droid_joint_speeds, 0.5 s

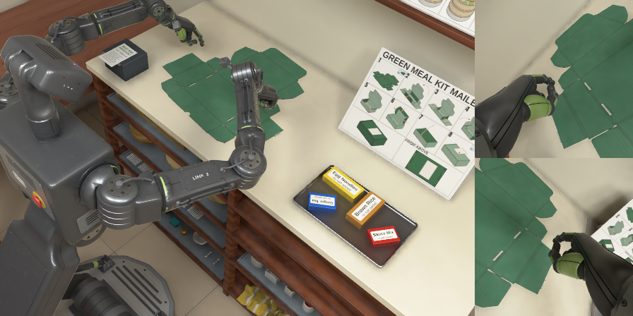R joints 82 24 -72 73 55 -82 50, 634 -122 960, -10 0 -99, 99 -6 -10, 0, tips 33 78 95, 29 110 121, 6 40 64, -10 37 59, -22 37 55. L joints 86 34 -79 53 77 -60 10, 694 276 953, -4 0 -100, -98 17 3, 0, tips 33 -78 94, 29 -110 121, 5 -41 64, -10 -38 59, -22 -38 55. Torso joints 387. Base. Camera -288 -831 2084, 50 42 -76, 68 -73 5

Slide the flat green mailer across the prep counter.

[-0.14, -0.25, -0.03, -0.67, -0.07, 0.40, -0.27, 1.00, 0.000, 0.000, 0.000, 0.000, 0.000, 0.000, 0.000, 0.000, 0.000, 0.000, 0.000, 0.000, 0.000, 0.000, 0.000, -0.37, -0.09, 0.09, -0.42, 0.15, 0.82, -0.46, 1.00, 0.000, 0.000, 0.000, 0.000, 0.000, 0.000, 0.000, 0.000, 0.000, 0.000, 0.000, 0.000, 0.000, 0.000, 0.000, -0.001, 0.000, 0.000, 0.000]
